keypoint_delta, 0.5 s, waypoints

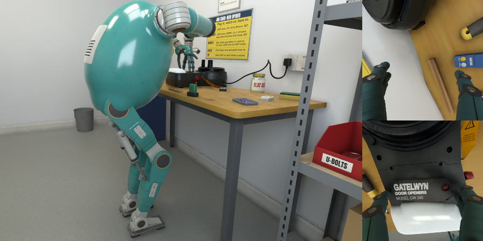R 45 72 1617, -1 100 -1, 34 0 -94, 126, tips 0 -75 145, 12 75 146, -12 74 147. L 55 33 1893, 55 82 14, -83 55 8, 126, tips 0 75 146, 12 -74 147, -12 -74 147. Base. Camera 936, 1 26 97, 100 -3 0

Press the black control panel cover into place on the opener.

R520488445502499502502499502t500500500i500499500m500500500 L500500500504497499496502500t500499501i500500500m500500500 B500500500
